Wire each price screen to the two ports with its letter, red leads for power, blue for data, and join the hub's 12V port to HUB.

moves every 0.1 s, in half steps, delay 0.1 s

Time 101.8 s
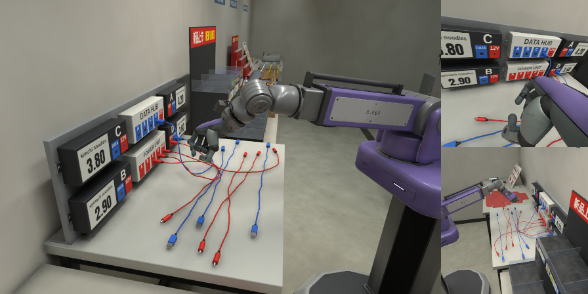C523 R490590425470590467432503573007t518529604i518567605m506536586r491532578l482532570e551549431

R534554414498462501500
R534554414500462500500
R534554417500464500500
R532556418498464501500
R529562421498464501500
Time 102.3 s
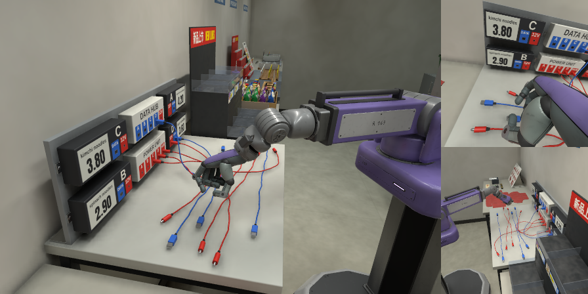C523 R499604402481590460412502547007t518529604i518567605m506536586r491532578l482532570e558560422

R527566425498466501500
R525566435497470500500
R521558450497476500500
R512542467498484501500
R504520486500492500500
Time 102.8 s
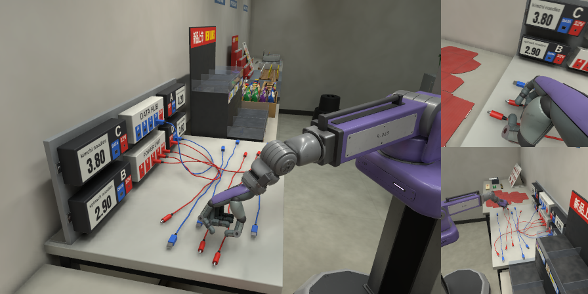C523 R505619387490589456403502526007t518529604i518567605m506536586r491532578l482532570e560573416

R502504499
hold
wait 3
R500500503
R498500504
hold
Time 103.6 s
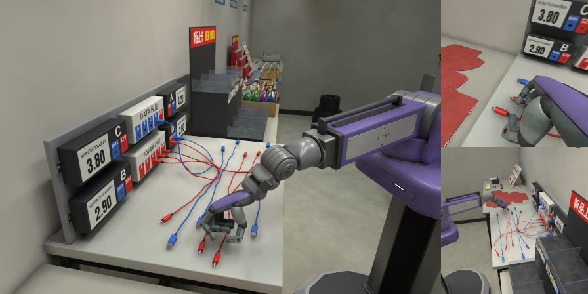C523 R505620386491589456403502525007t518529604i518567605m506536586r491532578l482532570e560573416

hold
hold
R498516488
R494532474
R493540472
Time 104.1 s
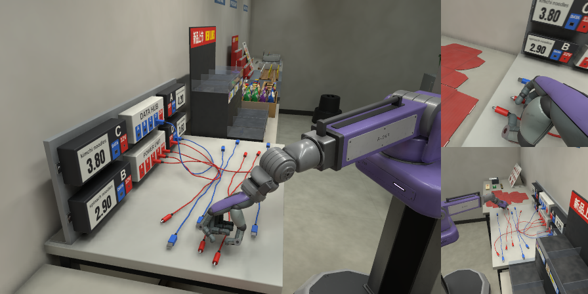C523 R505623384491589456403502525007t518529604i518567605m506536586r491532578l482532570e559576414

R495536481
R498522491
hold
hold
R501500502499498498500t500501500i500499500
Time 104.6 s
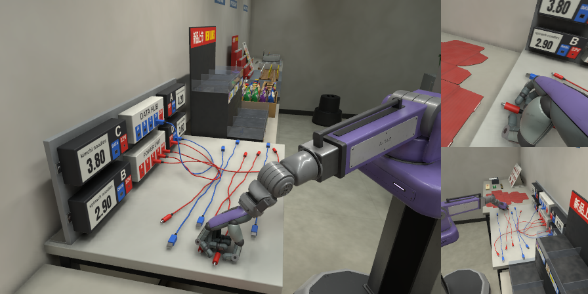C523 R504628381490589456403502525007t518529604i518566605m506536586r491532578l482532570e558580412

R501502502t500505500i501496500
hold
Ri500496500
Rt500502500i500496500
Ri500496500
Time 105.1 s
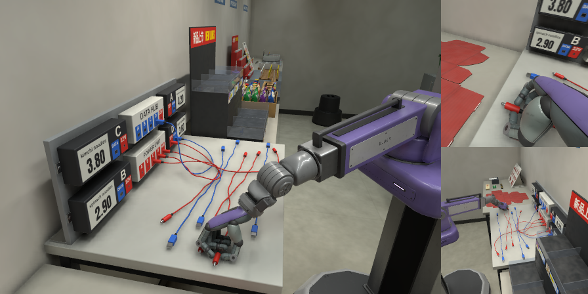C523 R504629381491589455403502524000t518534604i519561604m506536586r491532578l482532570e558580412

Rt500502500i501496499
Rt500499500i500499500
Rt500501499i500498499m500499498r500499498l500500499
Rt500504497i501496497m500498496r500499496l501499496
Rt500505497i501495497m500498496l502499496
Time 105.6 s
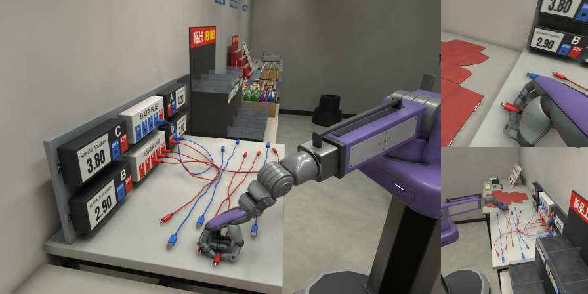C523 R504629381491589455403503524000t518535603i519559603m506535585r491531577l482532569e558580412

Rt500504498i501496498m500498496r500499496l502500496
R500500503t500501500i500497500m500498496r500499496l502500496
Rm501499496r500499496
Ri500497499m500499496r500499496l500500497
Rt500503499i501496498m500500497r500499496l500500498
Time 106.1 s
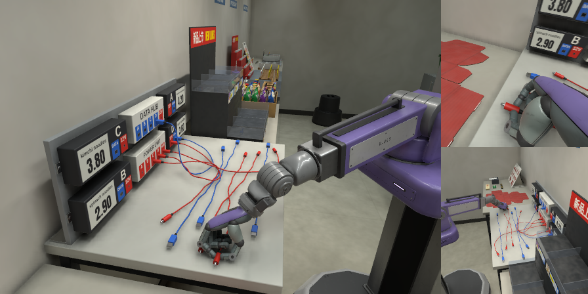C523 R504629381491589455403503524000t518536604i519559604m507533578r492530572l483531562e557580412

Rt500503498m500499496r500499496l500500497
Rt500504498i501495498m500499496r500499496l501500497
Rt500505497i501494497m500499496r500499496l500500497
Rm500500497r500500496
R500484503500504500500m500500497r500500496l500500498
R498456504500508500500m500500497
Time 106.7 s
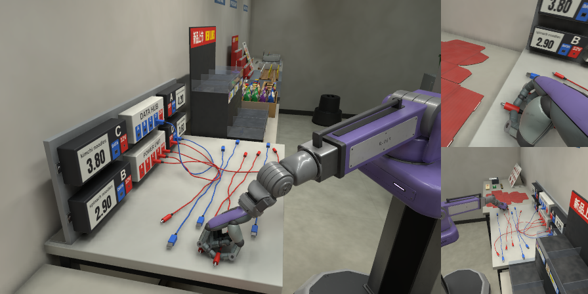C523 R504629381491589455403503524000t518536604i519559604m507532573r492528566l483531558e558580412

R493432511500516500500t500504498r500500497
R483420521500524500500t499502499i500496498r500501498l501500501
R471424531500532500500t499501499i500497498m500501502r500501500l501500503
R463432540500538500500t500502498i501496498
R458442544500540500500t500503498i501495497
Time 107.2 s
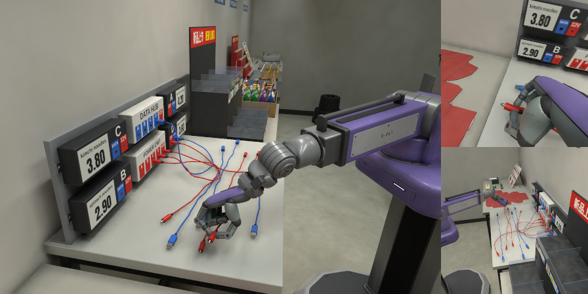C523 R499612386483589458410503543000t518536604i519559604m507532571r492529565l483531558e555565410

R455450546500540500500i501494497m500500499r499500498l501500500
R455458549500540500500t501504497
R453468553500540500500t500505497i501493496l500500499
R449480555500540500500m500500499r500500497
R446490558502540499500t500505497m500500499
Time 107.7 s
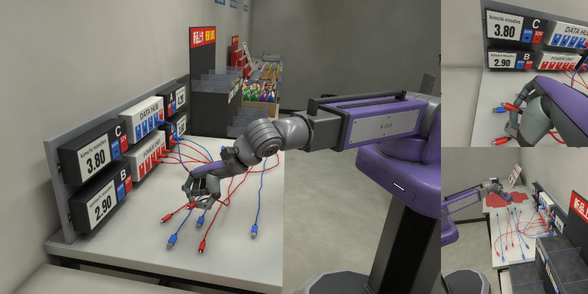C523 R487601398470589466430504571000t518536604i519559604m507533571r492529565l483531557e545558409

R446500558502540499500
R445504559500540500500
R443508563500540500500
R443508563500540500500t500504497i501495497
R444510562499540498500i501494497
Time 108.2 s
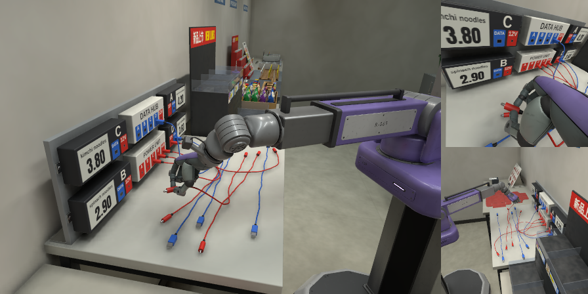C523 R472602413461589478458504591000t518536604i519558604m507533570r492529564l483531557e528558411

R444510562500540500500t500505497
R445514559502540499500t500504498i501495497
R445522556502540499500t500502499i501497498
R445532553499540498500t500501499m500500502r499501500l501500502
R446544548500540500500m500500504r499501501l501500504
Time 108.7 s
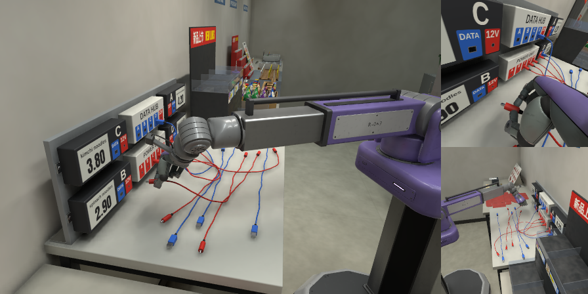C523 R458607428457590492492505600000t518536604i519559604m507533570r492529564l483531557e507563414

R451548541500536500500m500500504r500501502
R458546534500530500500m500501504r500500502l501500504
R473534524500522500500
hold
R500502503
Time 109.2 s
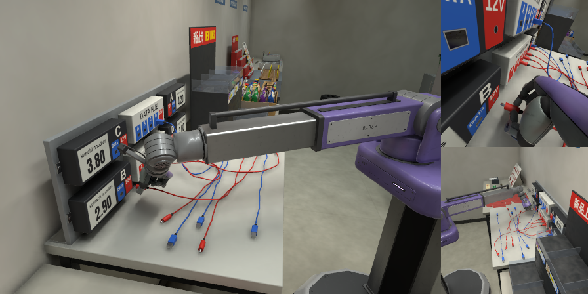C523 R447617437456590503518505598000t518536604i519559604m507533575r492529568l483531560e491571415

hold
hold
hold
hold
R503496500
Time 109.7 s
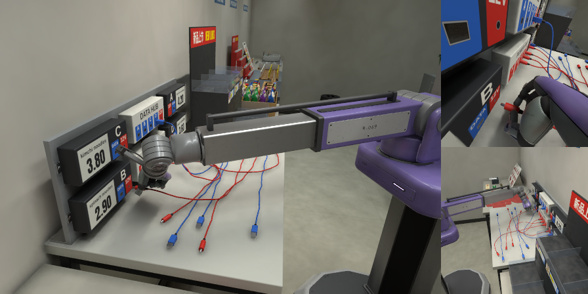C523 R447618437456590503518505598000t518536604i519559604m507533576r492529568l483531561e491571415

hold
hold
hold
R494496505500502503500t500502498i500496498m500500501r499500500l500500502
R483496508499504506500t501505497i501494497m500499499r500500498l501500500
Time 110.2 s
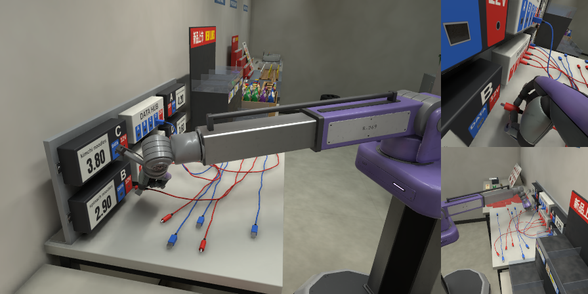C523 R447617437456590503518505598000t518536604i519559604m507533576r492529568l483531561e491571415

R483496508i501493497m500499497r500500496l501500499
R489498506t501506497i501493496m500499496l501500497
R494498505m500500496r500500496
R495498504
R495498504
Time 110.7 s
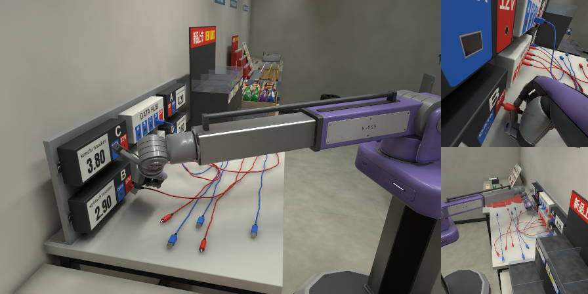C523 R444617438454589504520506598000t518536604i519558604m507533572r492529565l483530558e488571415

R495498504
R497498502t501508496i501492496m500500499r499500498l501501500
Rt502509495i502491495
Rt502511493i502490494
Rt502512492i502489493
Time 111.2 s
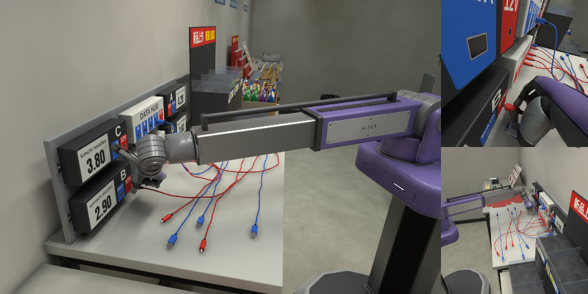C523 R443617438454589504520506598000t518536604i519558603m507533571r492529564l483531557e488571415

Rt502514492i502488493
R497498502t503520485i503481486
R494498502t504525480i502478481
R491500502t505526479
R491500505t506527478i504477481
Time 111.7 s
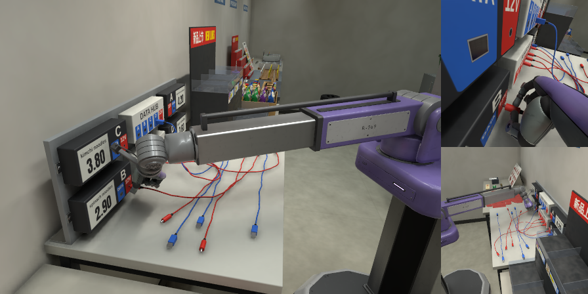C523 R443617438454589504520506598000t516537604i520557603m507533570r492529564l483531557e487571415

R489500506
R489500506
R487500506
R484500505
R482502506
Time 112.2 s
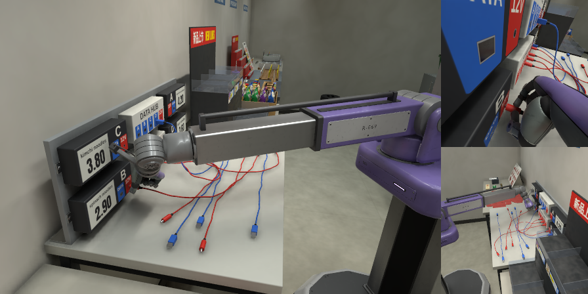C523 R441617438454589504520506598000t515538605i519557603m507533570r492529564l483531557e486571416

R485502507
R482502506t506526478i506477479
R481502508
R481502508
hold
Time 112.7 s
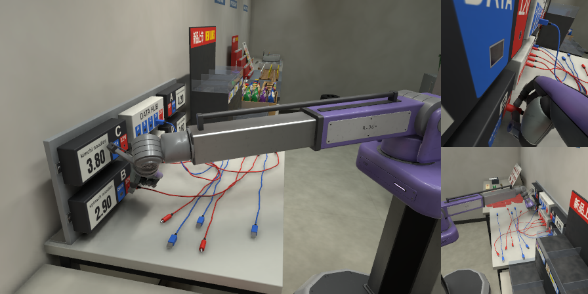C523 R440617438454589504520506598000t514538604i519557603m507533570r492529564l483531557e485571416

R482504506
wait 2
R481504508
R479504509
R479504509
R481504508
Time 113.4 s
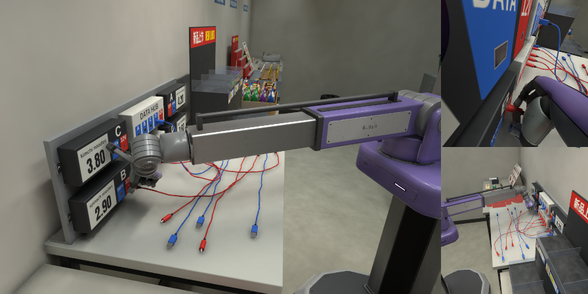C523 R440617439454589504520506598000t513538604i519557603m507533570r492529564l483531557e484571416

R492502506
R504500502t507520486i505481485r500500499l501500500
R510498500t502508496i501493496l501500500
R511498501t499500500i500501500r499500500l500500501
R508498501t499499499r499500500l500500501
Rt499499499i500501500r499500500l500500501
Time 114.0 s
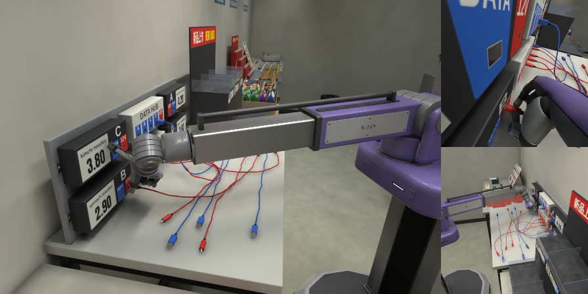C523 R441617439454589504520506598000t514537605i519558604m507533570r492529564l482531557e486571416

R506498501t499499499i500501500r501500500l501500500
R507492502t499499499i500501500
R520472499499494496500t499495501i499505501m500500502r500500501l501500501
R537450499498488491500t502493499i498508501m500500506r499500503l500500505
R566444496498480484500t504494500i499506501m500500509r499499506l500501509
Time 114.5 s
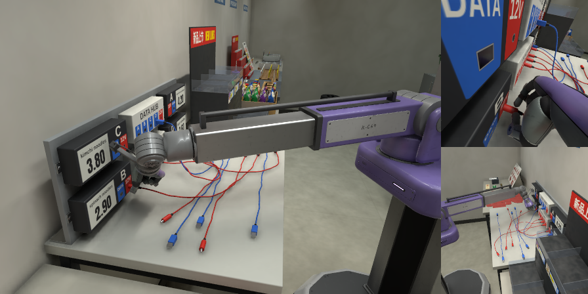C523 R444614438456590503517506598000t512533604i519562604m507533571r492529565l483531557e490566416

R588454499497474477500m500502508r499501509l500500506
R600468510499470473500m500501505l501500506
R601480522499470473500t502500500m500501503r500502505l500500505
R599486531502470473500m499501503r500501503
R597488535502470473500m499501503r500501503
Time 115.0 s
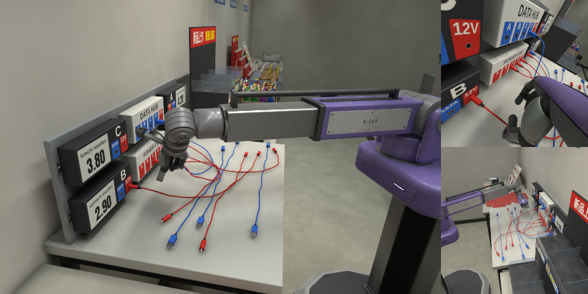C523 R467605440475597493495506600006t517529604i518566605m507534581r491530576l482531567e511556423

R592490542504470473500m500501503l500501502
R581490551504470473500m500501503
R567492562507470474500m500501503l500501502
R556494571507470474500m500501503
R545496582509470475500m500501502
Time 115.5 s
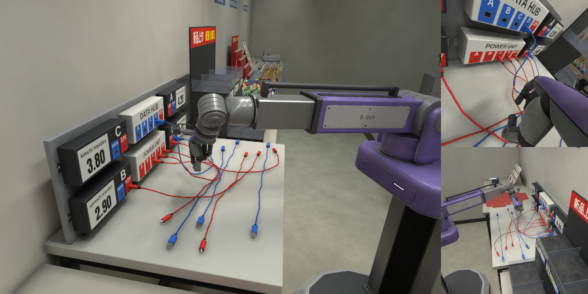C523 R488603452500600495470505595007t518529604i518566605m506535585r491531578l482532570e526553437

R535496589511470476500
R527498599513470477500
R522498602513470477500
R521498603515470478500
R521498603517470479500
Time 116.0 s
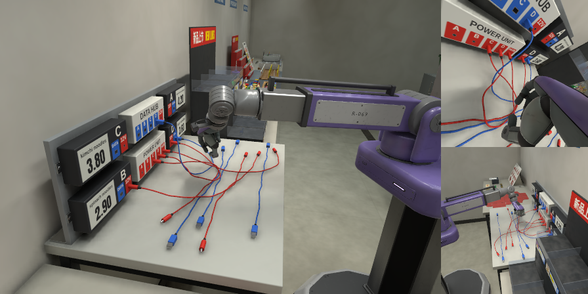C523 R497603476520598507447506584007t518529604i518566605m506536586r491531578l482532570e530553455

R521500603517470479500
R521500603518470481500
R521498603521470481500
R522498602520470484500
R521498603520470484500
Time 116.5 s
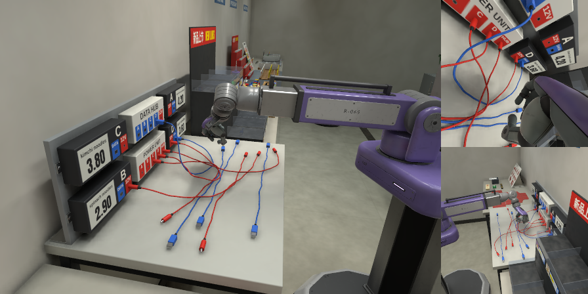C523 R502603503533590528427505568007t518529604i518566605m506536586r491531578l482532570e534556473

R521496601522470485500
R521486593524470486500
R523472584524470486500
R525450570524470489500
R526438559524468489500
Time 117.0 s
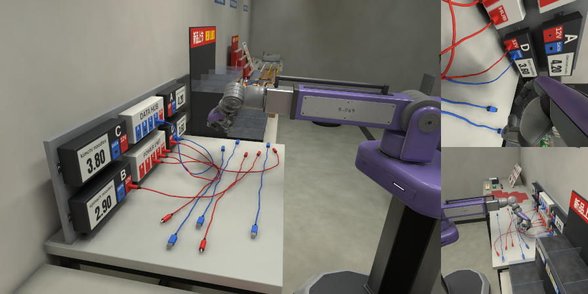C523 R508598528533578553412505548007t518529604i518566605m506536586r491531578l482532570e542556486

R529456553525468490500
R532488554527470492500
R530522548522476495500
R524540540518482496500
R515530522509490498500
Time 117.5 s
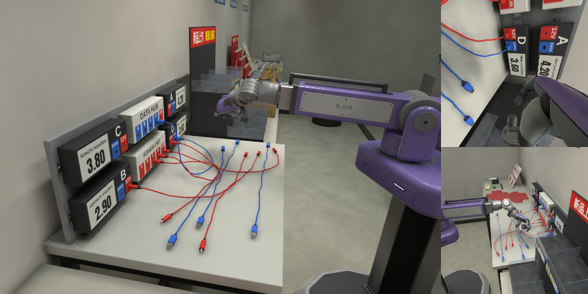C523 R514594542523563574404504526007t518529604i518566605m506536586r491531578l482532570e555560492

R507512509
R501500502500498500500
R500500500
hold
B500503500
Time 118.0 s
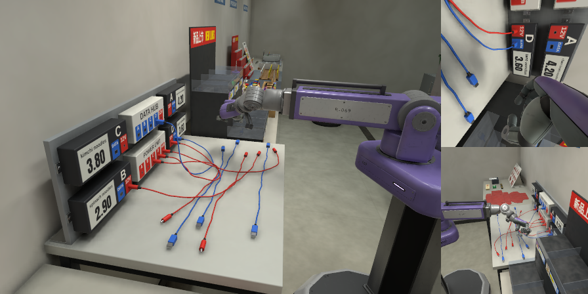C523 R515597544520561577403504522007t518529604i518566605m506536586r491531578l482532570e556562493

B502512500
B504526500
B505539500
B506549499
B507556499
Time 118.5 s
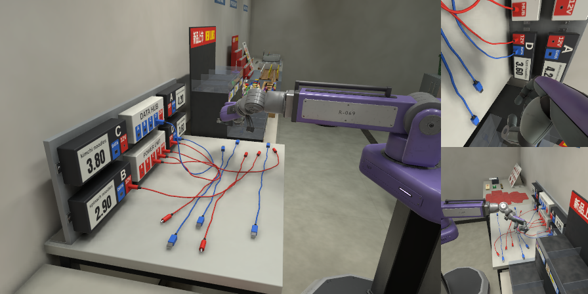C523 R516597531520561577403504522007t518529604i518566605m506536586r491531578l482532570e558562477

B508560500
B508560500
B508557499
B507551499
B506543500
